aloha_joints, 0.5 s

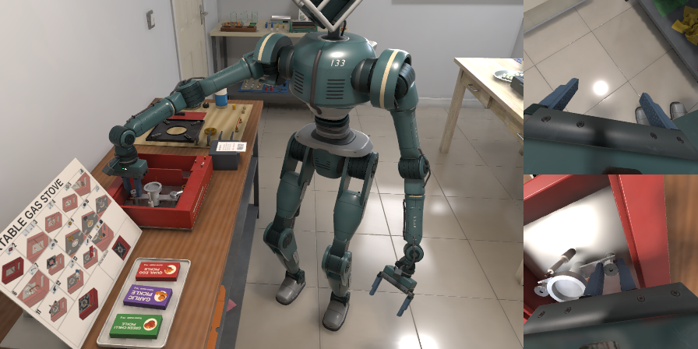R joints 66 40 -65 42 71 -82 159, 576 -439 859, 0 -1 -100, 35 -94 0, 24. L joints -11 18 -1 34 -63 25 -123, 224 370 469, 51 -17 -84, -35 -94 -2, 110. Torso joints 434. Base. Camera 1271 522 1618, -71 -46 -53, -54 84 -1
[-0.187, 0.319, -0.018, 0.594, -1.107, 0.435, -2.145, 1.00, 1.148, 0.697, -1.131, 0.729, 1.234, -1.439, 2.773, 0.22, 0.434, 0.000, 0.000, 0.000]

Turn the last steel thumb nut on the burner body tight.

[-0.186, 0.319, -0.018, 0.593, -1.107, 0.435, -2.145, 1.00, 1.146, 0.699, -1.130, 0.737, 1.231, -1.437, 2.791, 0.36, 0.434, 0.000, 0.000, 0.000]
